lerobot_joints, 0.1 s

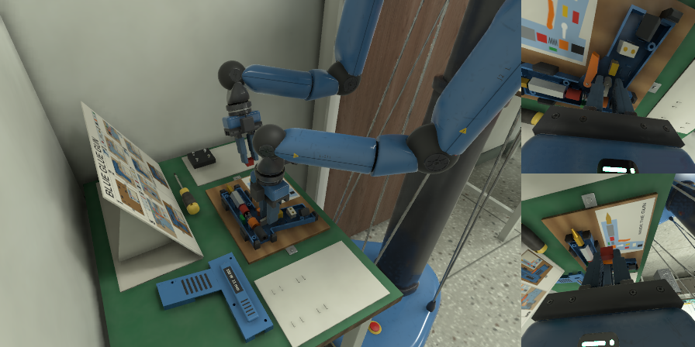R joints 8 -1 105 24 -108 -97, 416 -174 890, -4 40 -92, -99 -10 -1, 21. L joints -33 9 84 0 -92 47, 425 -12 819, 0 -1 -100, -23 97 -1, 20. Torso joints 753. Base. Camera 661 542 1432, -28 -73 -62, -93 37 -1
{"right_j1.pos": 7.9, "right_j2.pos": -1.1, "right_j3.pos": 105.0, "right_j4.pos": 24.2, "right_j5.pos": -108.0, "right_j6.pos": -97.1, "right_grip.pos": 22, "left_j1.pos": -33.3, "left_j2.pos": 8.9, "left_j3.pos": 83.7, "left_j4.pos": 0.3, "left_j5.pos": -92.3, "left_j6.pos": 46.5, "left_grip.pos": 21, "t1.pos": 753.3, "forward.pos": 0.0, "left.pos": 0.0, "turn_left.pos": 0.0}

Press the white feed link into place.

{"right_j1.pos": 7.9, "right_j2.pos": -1.1, "right_j3.pos": 105.1, "right_j4.pos": 24.2, "right_j5.pos": -108.0, "right_j6.pos": -97.1, "right_grip.pos": 12, "left_j1.pos": -33.2, "left_j2.pos": 8.9, "left_j3.pos": 83.3, "left_j4.pos": 0.3, "left_j5.pos": -91.9, "left_j6.pos": 46.4, "left_grip.pos": 21, "t1.pos": 753.3, "forward.pos": -0.1, "left.pos": 0.0, "turn_left.pos": 0.0}
